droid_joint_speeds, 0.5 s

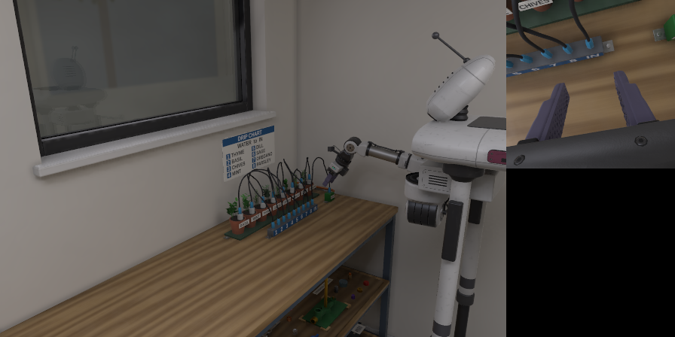R joints 85 92 -79 93 88 -70 9, 776 -339 1028, 52 -1 -85, 0 -100 1, 49. Torso joints 646. Base. Camera -129 1343 1660, 60 -75 -28, -78 -62 -3

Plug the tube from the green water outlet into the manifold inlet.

[-0.05, 0.20, -0.02, -0.12, 0.25, -0.45, -0.05, 0.55, 0.000, 0.000, 0.000, 0.000]
